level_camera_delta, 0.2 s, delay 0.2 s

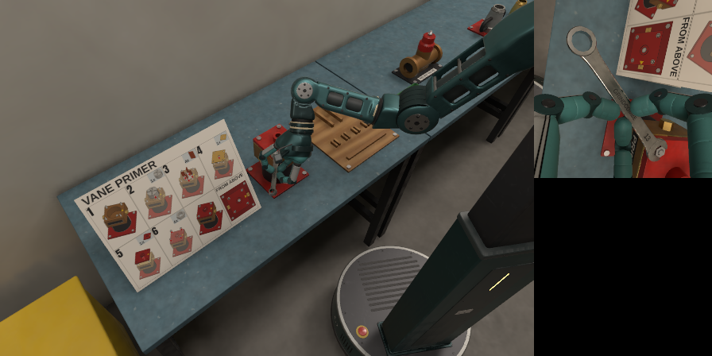R 9 793 640, -42 90 -7, -38 -11 92, 12, tips 0 -12 135, 15 9 137, -12 7 135. Base. Camera 950, -2 78 62, 100 2 0

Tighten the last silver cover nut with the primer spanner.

R496499503500505497488t500501499i494497496m502498499 B500500500
